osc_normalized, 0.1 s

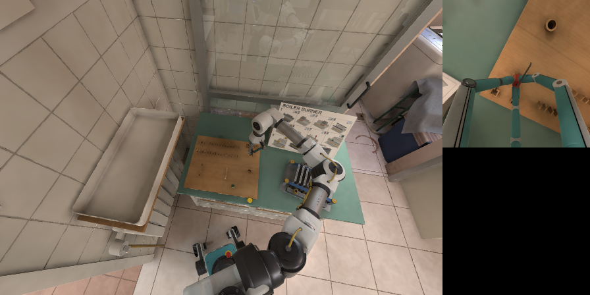R 570 -403 56, 0 0 -100, 51 86 0, 10, tips 0 -11 199, 11 5 199, -10 5 199. Base. Camera 164 -34 987, 47 -18 -86, -36 -93 0

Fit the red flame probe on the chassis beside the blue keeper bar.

[0.000, 0.000, 0.000, 0.000, 0.000, 0.000, 0.89, 0.000, 0.020, -0.008, -0.026, -0.017, -0.014, 0.029, -0.014, -0.015, 0.000, 0.000, 0.000]
